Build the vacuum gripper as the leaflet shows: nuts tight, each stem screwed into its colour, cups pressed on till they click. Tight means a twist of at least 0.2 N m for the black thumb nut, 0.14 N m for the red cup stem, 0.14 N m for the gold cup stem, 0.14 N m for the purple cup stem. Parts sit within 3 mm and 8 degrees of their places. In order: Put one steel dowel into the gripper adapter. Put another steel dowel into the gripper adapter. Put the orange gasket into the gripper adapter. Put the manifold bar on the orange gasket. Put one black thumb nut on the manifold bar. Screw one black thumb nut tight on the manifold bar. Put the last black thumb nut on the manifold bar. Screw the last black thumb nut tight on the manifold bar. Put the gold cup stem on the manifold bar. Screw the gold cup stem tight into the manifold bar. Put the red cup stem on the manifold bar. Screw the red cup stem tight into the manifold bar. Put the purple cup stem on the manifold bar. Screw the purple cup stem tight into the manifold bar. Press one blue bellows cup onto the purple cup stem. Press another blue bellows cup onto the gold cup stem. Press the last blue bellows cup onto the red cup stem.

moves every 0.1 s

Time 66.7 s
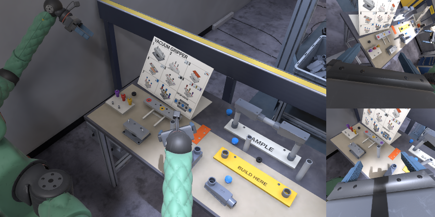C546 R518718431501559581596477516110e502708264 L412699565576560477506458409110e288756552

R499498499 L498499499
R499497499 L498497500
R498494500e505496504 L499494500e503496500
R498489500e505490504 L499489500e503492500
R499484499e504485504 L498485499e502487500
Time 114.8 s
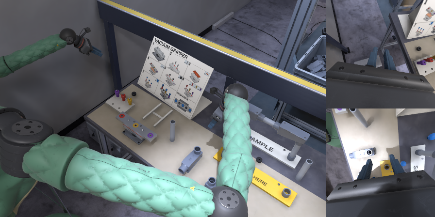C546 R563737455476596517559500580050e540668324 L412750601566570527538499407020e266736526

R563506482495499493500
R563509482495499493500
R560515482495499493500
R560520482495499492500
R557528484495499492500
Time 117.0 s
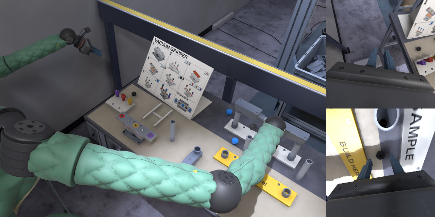C546 R618778439500600500556500583050e543682344 L412750601566570527538499407020e266735526

R498506500500500499486
R497514501
R497517501500500500500
R499514500
R499507499
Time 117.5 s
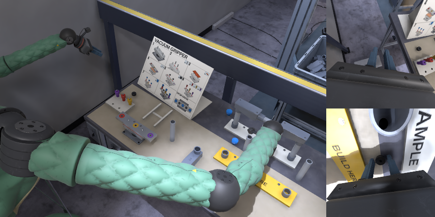C546 R618786440500600500556500583036e543685346 L412750601566570527538499407020e266735526

R498502499
hold
hold
R499498500500500500464
hold
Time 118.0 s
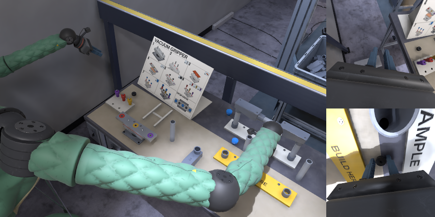C546 R617786440500600500556500583033e543686347 L412750601566570527538499407020e266735526

hold
R499497499
hold
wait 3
R495489499500496500500
R489480498500491500500
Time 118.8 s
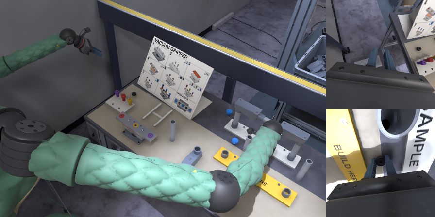C546 R617784439500600500553500585026e543685346 L412750601566570527538499407020e266735526

R477474495500485499500
R463472494500480500500
R450472493500474500500
R442476495500472501500
R437479497500470501500
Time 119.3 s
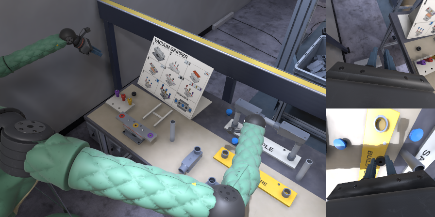C546 R593771437501600500513500599026e541676329 L412750601566570527538499407020e266735526

R436482499500470501500
R434484500500469501500
R434486502500469501500
R433488505500469501500
R435489507499470501500
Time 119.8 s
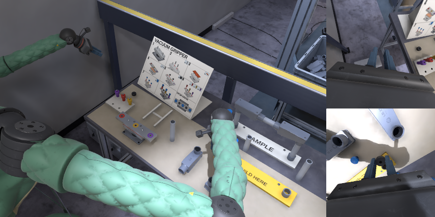C546 R559764438501600500457500590026e538670318 L412750601566570527538499407020e266736526

R435491509499470501500e502502506
R435492511500469501500e504502513
R434493514500469501500e505507517
R437494516500470500500
R436495519500469500500
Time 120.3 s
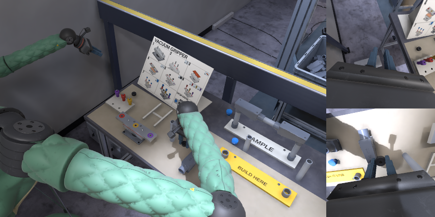C546 R525761445500600500415500553026e539671322 L412750601566570527538499407020e266735526

R437497521500470500500
R438498524500470501500
R440499527500470501500e508520547
R442500531500469500500
R447502533500471500500
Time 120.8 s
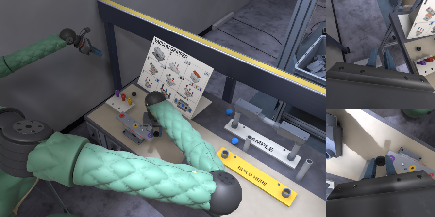C546 R494761459500600500400500499026e543681342 L412750601566570527538499407020e266736526

R454504533500476500500
R464506530500483500500
R476507522500491500500
R486507514
R494503507
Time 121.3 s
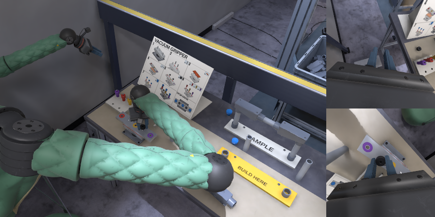C546 R480765471500600499403500477026e543690363 L412750601566570527538499407020e266735526

R498500502
hold
hold
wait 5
R499499499
R499500499
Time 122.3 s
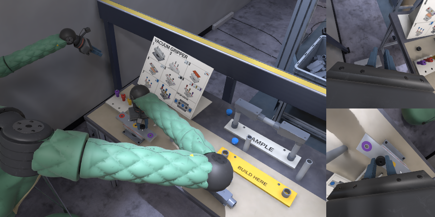C546 R480766472500600500403500477026e542691364 L412750601566570527538499407020e266736526

R499501499
R499502500
R499503500
R499503499
R499503499
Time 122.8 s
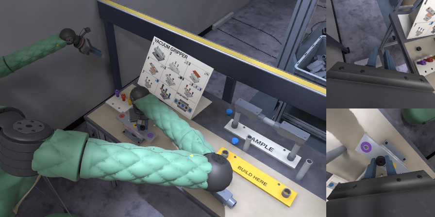C546 R480768472500600500403500478026e542691364 L412750601566570527538499407020e266736526

R499503499
R499502500
hold
R499499499
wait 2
R499499499500522500500
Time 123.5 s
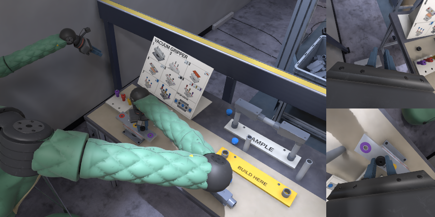C546 R480769472500600500403500478026e542692364 L412750601566570527538499407020e266736526

R499499499500544500500e498506503
R499499499500552500500
R499499499500553500500
R499499499500553500500
R499499500500554500500
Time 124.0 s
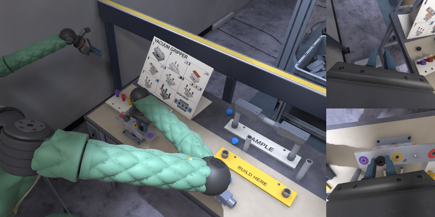C546 R479769472500600500416500555026e541696363 L412750601566570527538499407020e266735526

R499499500500554500500
R499499500500555500500e498509502
R499499500500555500500
R499499500500554500500
R499499500500553500500
